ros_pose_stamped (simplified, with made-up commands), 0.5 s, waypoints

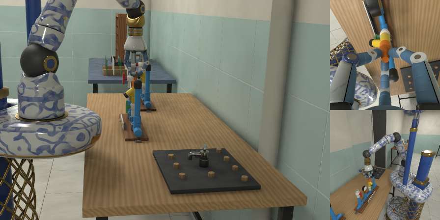R 196 446 1001, 0 2 -100, 95 -30 0, 15, tips 0 -15 145, 14 8 145, -13 7 145. Base. Camera 788 -1055 1259, -29 93 -25, 95 30 3
pose: {position: {x: 0.1956, y: 0.4456, z: 1.0011}, orientation: {x: -0.808, y: -0.590, z: -0.007, w: 0.008}}
gripper: {position: 0.0149}
thumb: {thumb_x: 0.0000, thumb_y: -0.0149, thumb_z: 0.1451}
index: {index_x: 0.0144, index_y: 0.0081, index_z: 0.1451}
middle: {middle_x: -0.0129, middle_y: 0.0074, middle_z: 0.1454}
base: {forward: 0.0000, left: 0.0000, turn_left: 0.000}

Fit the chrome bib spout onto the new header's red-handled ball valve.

pose: {position: {x: 0.2502, y: 0.3998, z: 1.0363}, orientation: {x: -0.833, y: -0.553, z: -0.006, w: 0.008}}
gripper: {position: 0.0546}
thumb: {thumb_x: 0.0000, thumb_y: -0.0347, thumb_z: 0.1461}
index: {index_x: 0.0306, index_y: 0.0177, index_z: 0.1461}
middle: {middle_x: -0.0302, middle_y: 0.0176, middle_z: 0.1462}
